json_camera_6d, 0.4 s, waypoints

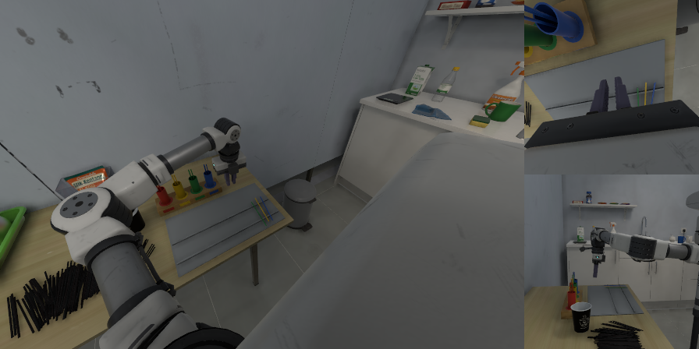R -124 27 690, -8 72 69, 86 -30 41, 13. Base. Camera 571, 0 -77 -64
{"arm": {"position": [-0.124, 0.027, 0.690], "rotation": [-0.506, -0.626, 0.593, 0.859, -0.303, 0.413], "gripper": 0.013}, "base": [0.000, 0.000, 0.000]}

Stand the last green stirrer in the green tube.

{"arm": {"position": [-0.080, 0.049, 0.710], "rotation": [-0.475, -0.389, 0.789, 0.875, -0.305, 0.376], "gripper": 0.013}, "base": [0.000, 0.000, 0.000]}
